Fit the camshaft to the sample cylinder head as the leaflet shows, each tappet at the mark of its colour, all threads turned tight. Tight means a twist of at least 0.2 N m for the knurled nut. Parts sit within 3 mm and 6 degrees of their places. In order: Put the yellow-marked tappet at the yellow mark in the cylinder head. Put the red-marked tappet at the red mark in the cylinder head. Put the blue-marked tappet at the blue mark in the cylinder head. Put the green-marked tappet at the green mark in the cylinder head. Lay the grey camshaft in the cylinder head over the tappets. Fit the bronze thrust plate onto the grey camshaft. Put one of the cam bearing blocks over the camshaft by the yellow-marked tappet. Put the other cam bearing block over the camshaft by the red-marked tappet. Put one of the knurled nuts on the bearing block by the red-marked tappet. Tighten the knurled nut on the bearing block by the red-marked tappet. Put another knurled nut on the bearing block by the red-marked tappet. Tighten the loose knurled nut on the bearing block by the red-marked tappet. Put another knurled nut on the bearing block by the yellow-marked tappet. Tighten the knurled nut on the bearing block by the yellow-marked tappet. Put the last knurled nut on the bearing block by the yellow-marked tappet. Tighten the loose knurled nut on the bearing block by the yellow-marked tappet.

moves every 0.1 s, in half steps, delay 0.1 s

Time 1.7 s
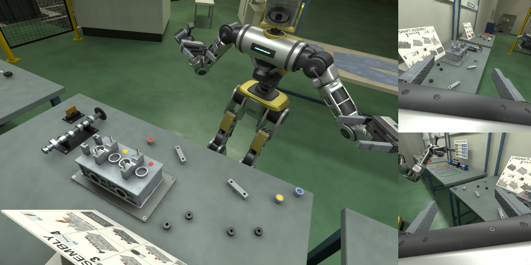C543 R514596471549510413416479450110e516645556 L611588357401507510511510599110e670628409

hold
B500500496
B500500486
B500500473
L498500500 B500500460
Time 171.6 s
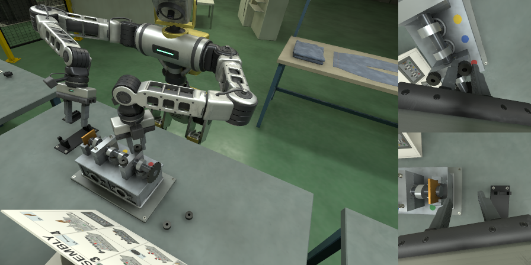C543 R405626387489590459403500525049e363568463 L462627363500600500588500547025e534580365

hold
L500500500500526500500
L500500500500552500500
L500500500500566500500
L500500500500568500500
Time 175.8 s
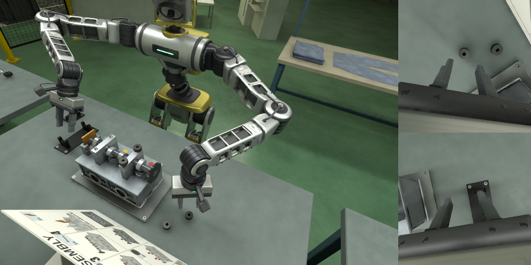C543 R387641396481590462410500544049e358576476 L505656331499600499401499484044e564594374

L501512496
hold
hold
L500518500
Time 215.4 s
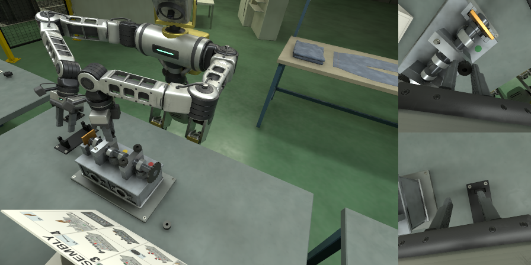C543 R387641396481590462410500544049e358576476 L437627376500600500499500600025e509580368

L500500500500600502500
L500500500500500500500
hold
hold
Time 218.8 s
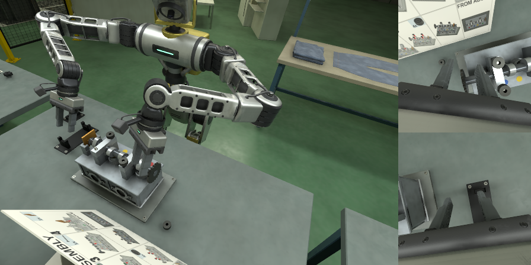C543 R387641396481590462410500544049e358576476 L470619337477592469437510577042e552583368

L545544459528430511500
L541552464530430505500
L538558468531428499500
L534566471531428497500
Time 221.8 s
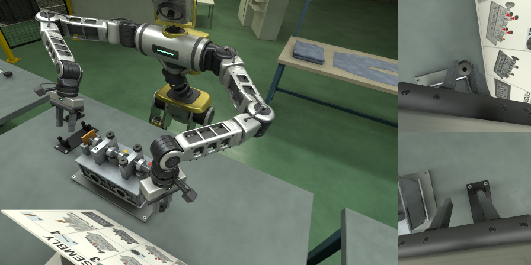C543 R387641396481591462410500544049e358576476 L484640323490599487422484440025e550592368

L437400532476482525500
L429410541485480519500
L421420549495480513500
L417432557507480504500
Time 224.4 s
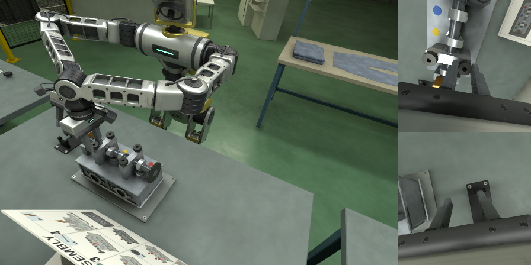C543 R387641396481590462410500544049e358576476 L430625362500600500455500411025e501579371

hold
L502502499500540500500
L502502499500582500500
L500502498500602500500
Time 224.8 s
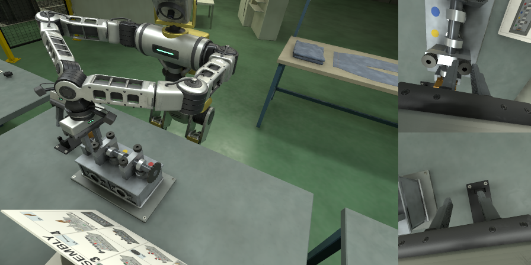C543 R387641396481590462410500544049e358576476 L430625362500600500444500417025e501579371

L500502498500610500500
L500502498500614500500
L500502498500614502500
L500502498500612502500
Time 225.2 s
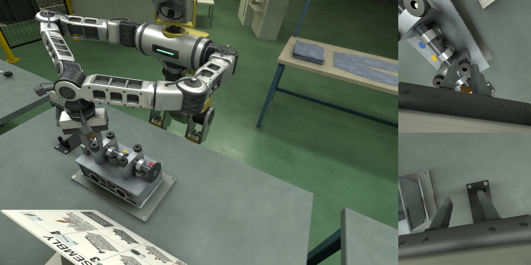C543 R387641396481590462410500544049e358576476 L430625362500600500401500484025e501579372

L500502498500612502500
L500502498500614502500
L500502498500614502500
L500502500500614502500
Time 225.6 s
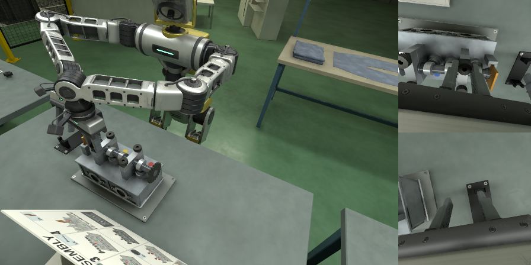C543 R387641396481590462410500544049e358576476 L430625362500600500424500565025e501579371

L500502500500614502500
L500502500500612502500
L500502500500612500500
L500502500500614500500
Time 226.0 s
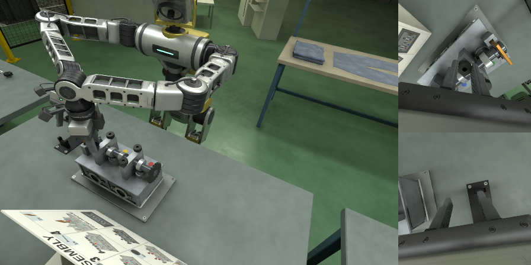C543 R387641396481590462410500544049e358576476 L430625362500600500501500600025e501579371

L500502500500614500500
L500502500500614500500
L500502500500614500500
L500502500502614500500
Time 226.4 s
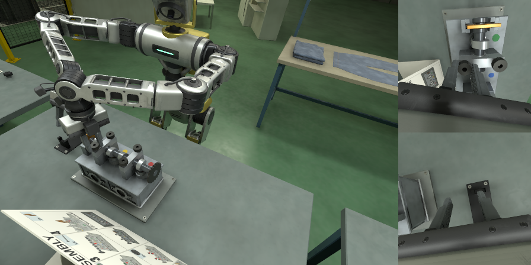C543 R387641396481590462410500544049e358576476 L430626362500600500577500564025e501579371

L500502500502614500500
L502502500500612502500
L502502500500612502500
L502502500500614500500
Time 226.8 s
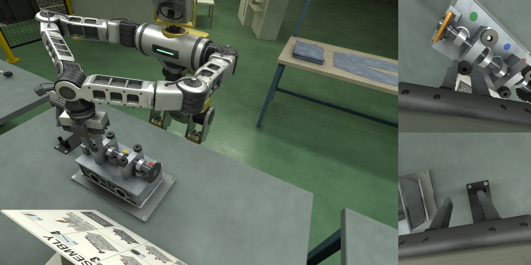C543 R387641396481590462410500544049e358576476 L430626362500600500599500483025e501579371

L502502500500610500500
L500502500500592500500
L502502500500568500512
L502502500500538500500
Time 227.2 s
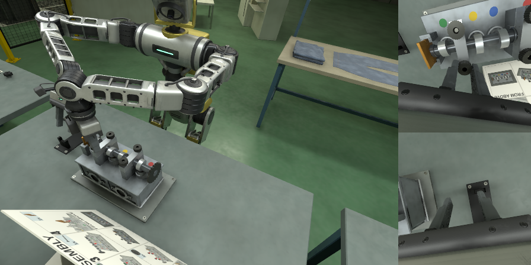C543 R387641396481590462410500544049e358576476 L430626362500600500556500417024e501579371

hold
hold
L498500500500492500500
L498500500500458500500
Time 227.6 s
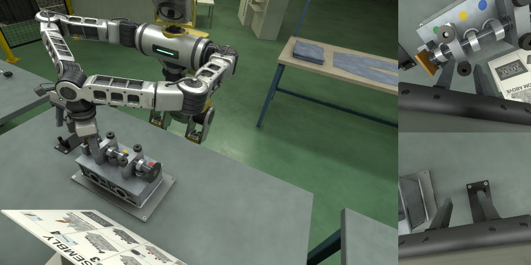C543 R387641396481590462410500544049e358576476 L430626362500600500542500409036e501579371

L500500500500420500500
L500500500500398500500
L500500500500390500500
L500500500500386500500
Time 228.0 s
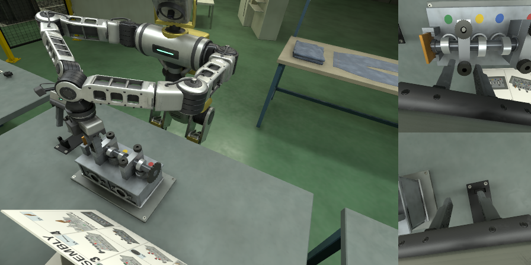C543 R387641396481590462410500544049e358576476 L430626362500600500582500442036e501579371

L500500500500384500500
L500498500500384500500
L500498500502386500500
L500500500502386500500
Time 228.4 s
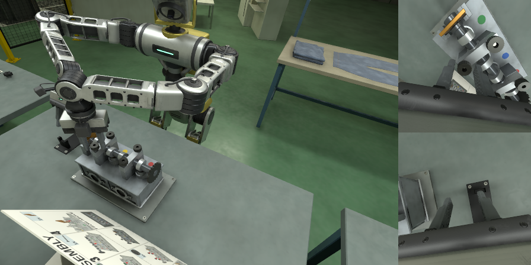C543 R387641396481590462410500544049e358576476 L430626362500600499597500526036e501579371

L500502498500386498500
L500500500500386498500
L500500500500384500500
L500500500500384500500
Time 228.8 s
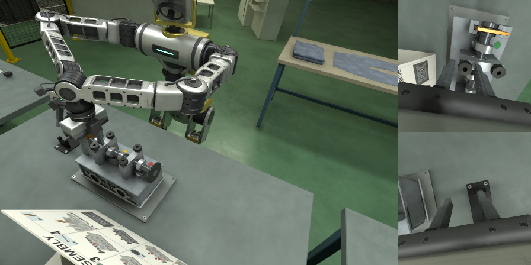C543 R387641396481590462410500544049e358576476 L430626362500600500542500591036e501579371

L500500500500386498500
L500500500500386498500
L500500500500386500500
L500500500498386500500
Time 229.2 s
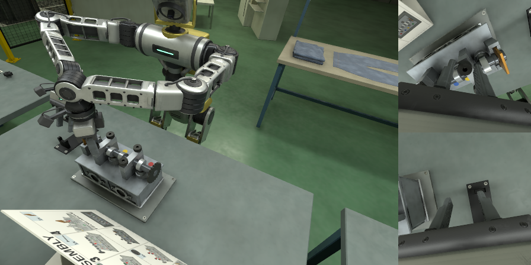C543 R387641396481590462410500544049e358576476 L430626362500600500457500590036e501578371

L500500500500386498500
L500500500500384498500
L500500500500384500500
L500500500500386500500
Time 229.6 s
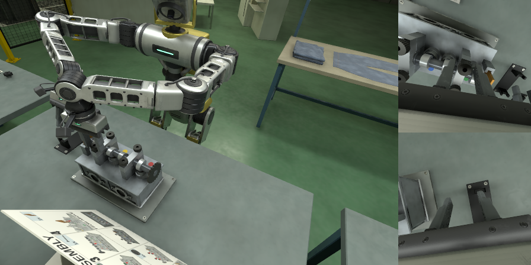C543 R387641396481590462410500544049e358576476 L430626362500600500403500524036e501578371

L500500500500386498500e496506501
L500500500500386498500
L500500500500388500500
L500500500500406500500
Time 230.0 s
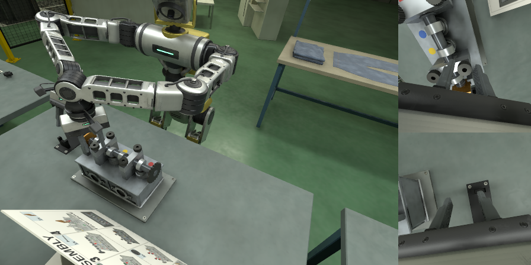C543 R387641396481590462410500544049e358576476 L430626362500600500420500441036e501579371

L500500500500432500464
L500500500500464500500
L500500500500488500500
hold
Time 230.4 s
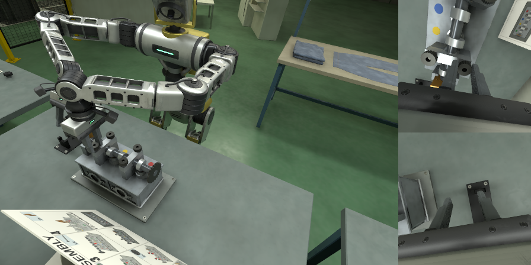C543 R387641396481590462410500544049e358576476 L430626362500600500460500408025e501579371

hold
hold
L500500500500542500500
L500500500500584500500
L500500500500604500500
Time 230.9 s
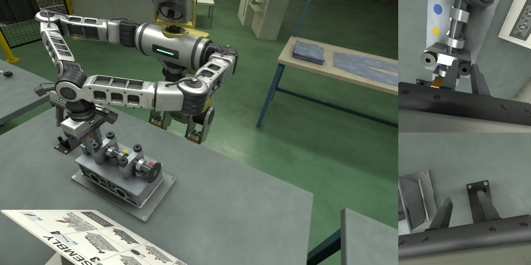C543 R387641396481590462410500544049e358576476 L430626362500600500450500413025e501579371

L500500500500612500500
L500500500500614500500
L500500500500614502500
L500500500500616502500
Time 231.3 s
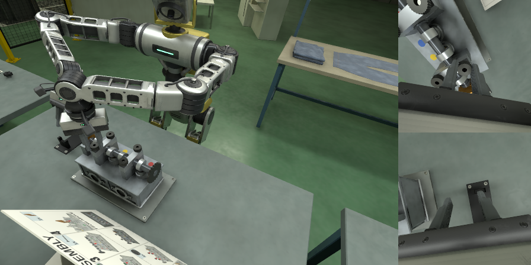C543 R387641396481590462410500544049e358576476 L430626362500600500402500479025e501579371

L500500500500616500500
L500500500500614500500
L500500500500614502500
L502500500500616502500
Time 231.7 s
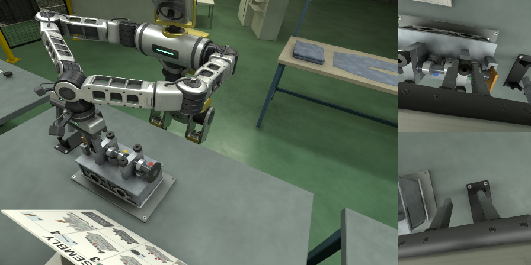C543 R387641396481590462410500544049e358576476 L430626362500600500421500562025e501579372

L502500500500616500500
L502500500502614500500
L502500500502614500500
L502500500500616500500
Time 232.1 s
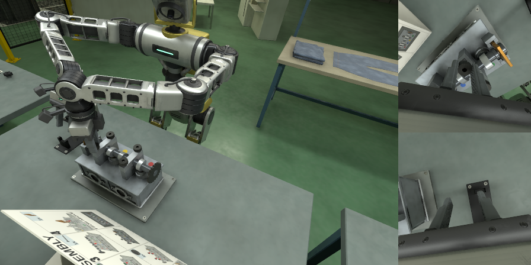C543 R387641396481590462410500544049e358576476 L430626362500600500497500600025e501579371

L500500498500616500500
L500500498500614500500
L500500498500614500500
L500500500500616500500
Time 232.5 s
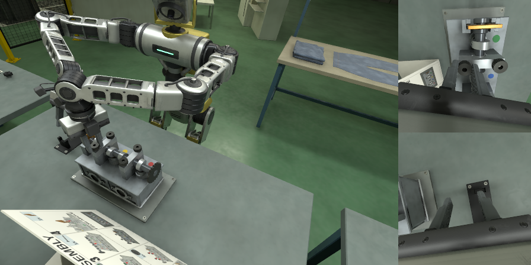C543 R387641396481590462410500544049e358576476 L430626362500600500575500566025e501579371

L500500500500616502500
L500500498500614500500
L500500498500614500500
L500500500500616500500
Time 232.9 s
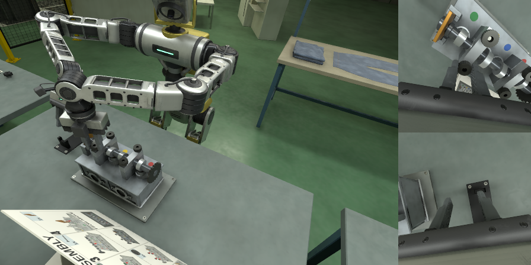C543 R387641396481590462410500544049e358576476 L430626362500600500599500484025e501579371

L500500500500612500500
L500500500500594500500
L500500500500570500512
L500500500500538500500
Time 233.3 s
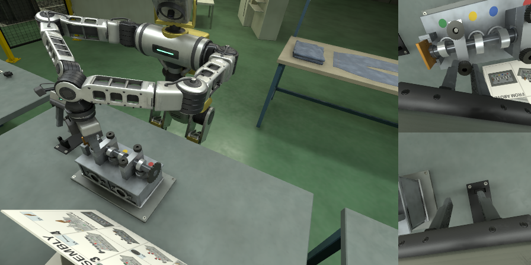C543 R387641396481590462410500544049e358576476 L430626362500600500556499417025e501579371

hold
L500500500
L500500500502492500500
L500500500502458500500
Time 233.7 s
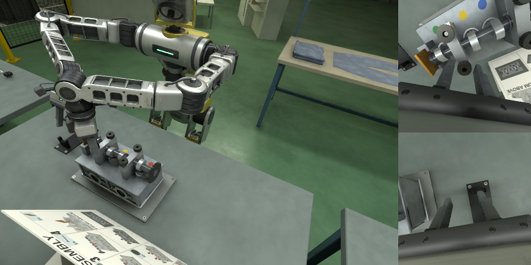C543 R387641396481590462410500544049e358576476 L430626362501600500541499409037e501579372

L500500500500420500500
L500500500498398500500
L500500500500390500500
L500500500500386500500
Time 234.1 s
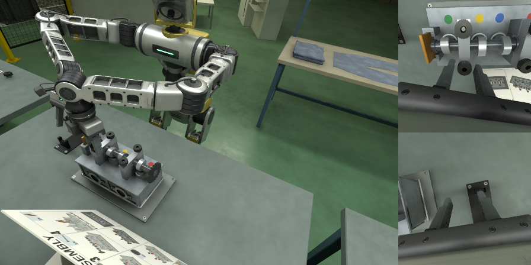C543 R387641396481590462410500544049e358576476 L430626362500600500581500442037e501579371

L500500500500386498500
L500500500500386498500
L500500500500384500500
L500500500500384500500
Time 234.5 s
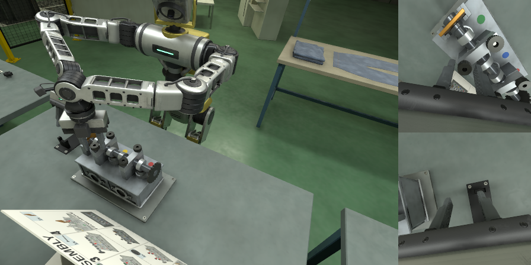C543 R387641396481590462410500544049e358576476 L430626362501600500597499525037e501579372

L500500500500386500500
L500500500500386500500
L500500500500386500500
L500500500500386498500
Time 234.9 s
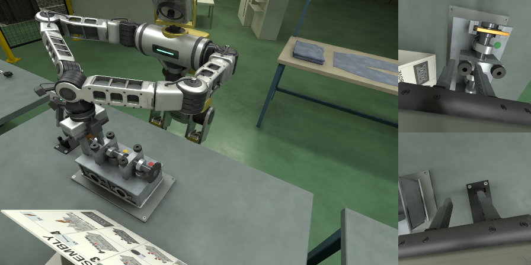C543 R387641396481590462410500544049e358576476 L430626362500600500543500590037e501579371

L500500500500386498500
L500500500500384500500
L500500500500384500500
L500500500500386498500
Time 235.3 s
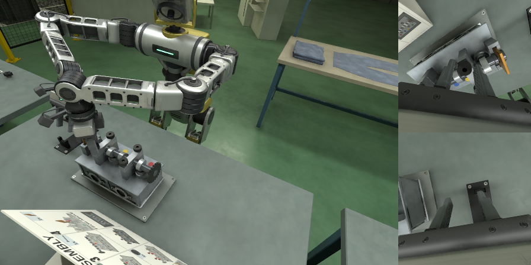C543 R387641396481590462410500544049e358576476 L430626362500600500457500590037e501578371

L500500500500386498500e496506501
L500500500498386500500
L500500500500386500500
L500498500500386500500
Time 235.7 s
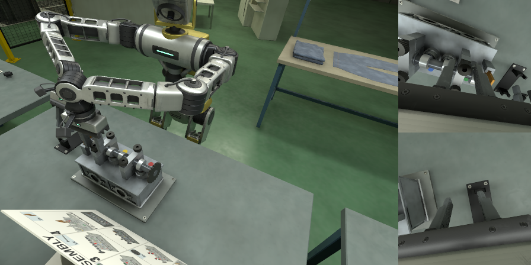C543 R387641396481591462410500544049e358576476 L430626362500600500403500525037e501579371

L500500500500384498500
L500500500500384498500
L500500500500390500500
L500500500500408500500
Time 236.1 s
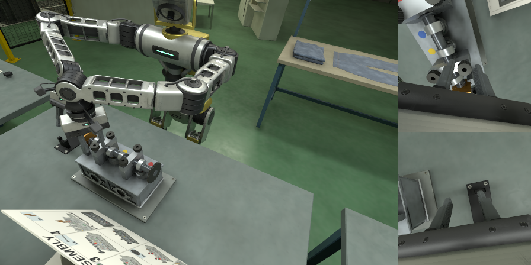C543 R387641396481590462410500544049e358576476 L430626362500600500419500441037e501579371

L500500500500430500464
L500500500500462500500
hold
hold
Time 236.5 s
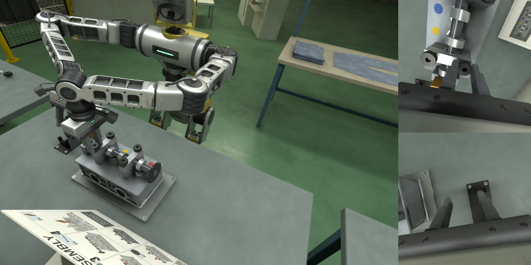C543 R387641396481590462410500544049e358576476 L430626362500600500460500408025e501579371

hold
hold
L500500500500542500500
L500500500500584500500
L500500500500602500500
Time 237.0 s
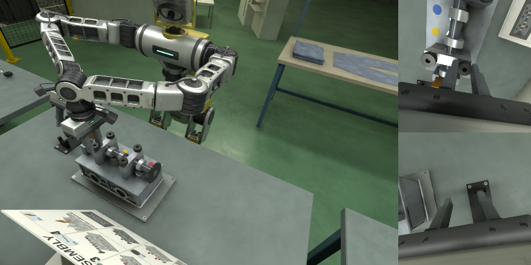C543 R387641396481590462410500544049e358576476 L430626362500600500449500414025e501579371

L500500500500610500500
L500500500500614500500
L500500500500616502500
L500500500500616502500
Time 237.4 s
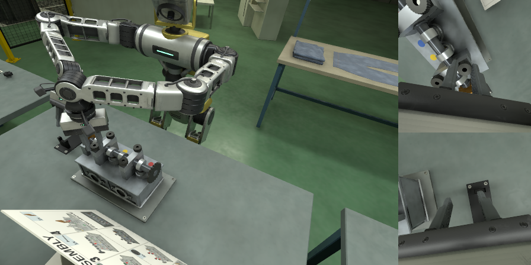C543 R387641396481590462410500544049e358576476 L430626362500600500402500479025e501579371

L500500500500614500500
L500500500500614500500
L500500500500614502500
L500500500500614502500
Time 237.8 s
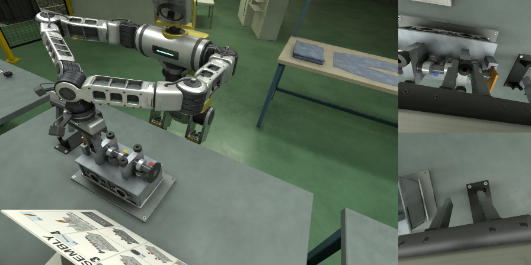C543 R387641396481590462410500544049e358576476 L430626362500600500422500562025e501579372

L500500500500616500500
L500500500502616500500
L500500500502614500500
L500500500500614502500
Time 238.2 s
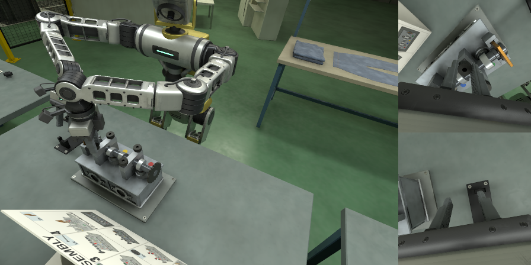C543 R387641396481590462410500544049e358576476 L430626362500600500498500600025e501579372

L500500500500616502500
L500500500502616500500
L500500498500614500500
L500500498500614500500
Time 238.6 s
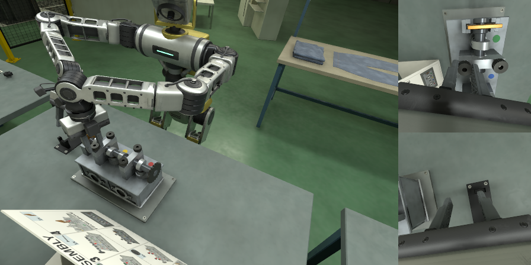C543 R387641396481590462410500544049e358576476 L430626362500600500576500565025e501579371

L500500498500614500500
L500500500500614502500
L500500500500614502500
L500500500500616500500
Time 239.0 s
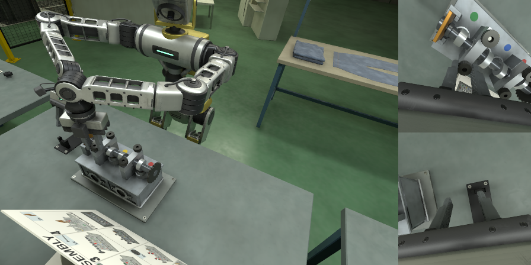C543 R387641396481590462410500544049e358576476 L430626362500600500599500484025e501579371

L500500500500612500500
L500500500500592500500
L500500500500568500512
L500500500500538500500
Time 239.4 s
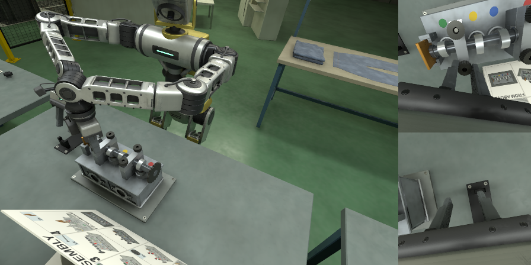C543 R387641396481590462410500544049e358576476 L430626362500600500556500417025e501579372

hold
L500500500500502500500
L500500500500494500500
L500500500500458500500
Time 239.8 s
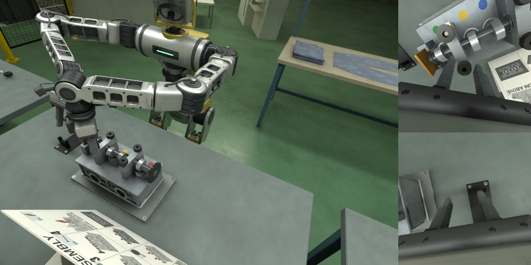C543 R387641396481590462410500544049e358576476 L430626362501600500541500409037e501579372

L500500500500420500500
L500500500500398500500
L500500500500388500500
L500500500500386500500
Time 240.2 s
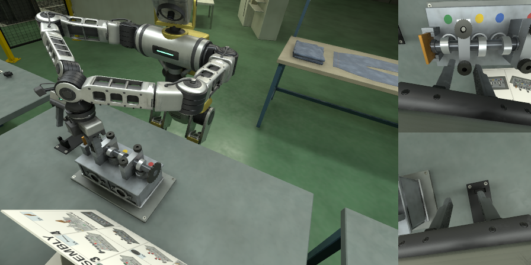C543 R387641396481590462410500544049e358576476 L430626362500600500581500442037e501579372

L500500500500386500500
L500500500500386500500
L500500500500386500500
L500500500500386498500
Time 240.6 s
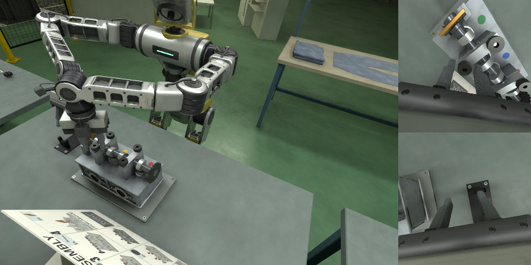C543 R387641396481590462410500544049e358576476 L430626362500600500597500525037e501579371

L502500500500384498500
L500500500500384500500
L500500500500386500500
L500500500500386500500
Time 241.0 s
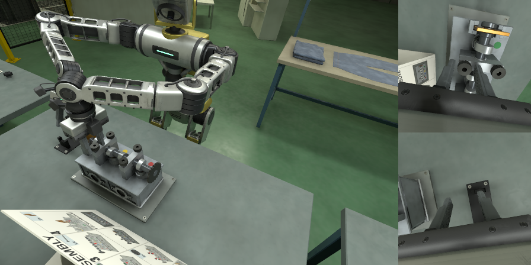C543 R387641396481590462410500544049e358576476 L430626362500600500542500591037e501579371

L500500500500386500500
L500500500500386498500
L500500500500384498500
L500500500500384500500
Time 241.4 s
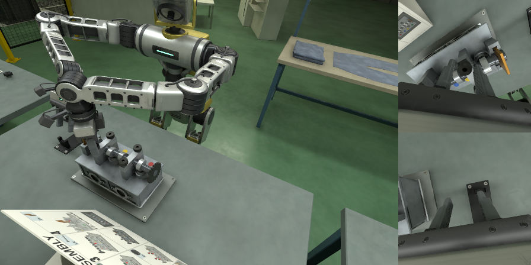C543 R387641396481590462410500544049e358576476 L430626362500600500457500590037e501579371

L500500500500386500500
L500500500500386498500
L500500500500386498500
L500500500500386500500e502506499
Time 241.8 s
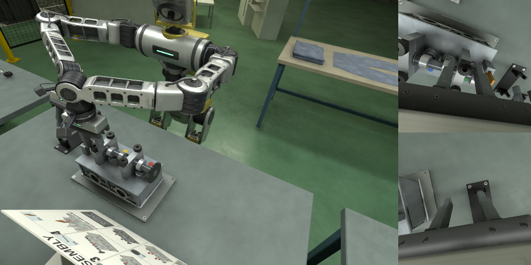C543 R387641396481590462410500544049e358576476 L430627362500600500403500525037e501579371

L500500500500384500500
L500500500500384498500
L500500500500390498500
L500500500500408500500
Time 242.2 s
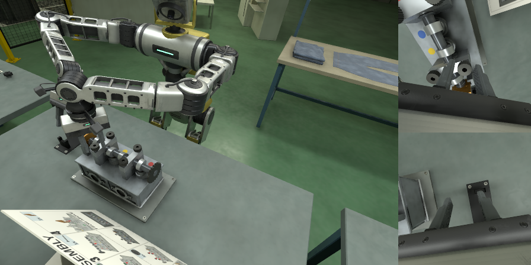C543 R387641396481590462410500544049e358576476 L430626362500600500419500441037e501579371

L500500500500430500464
L500500500500462498500
L500500500
hold
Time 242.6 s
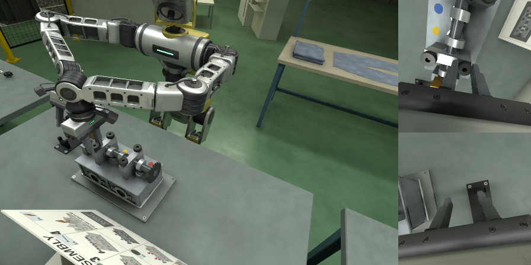C543 R387641396481590462410500544049e358576476 L430626362500600500460500408025e501579371

hold
hold
L500500500500542500500
L500500500500584502500
L500500500500604502500
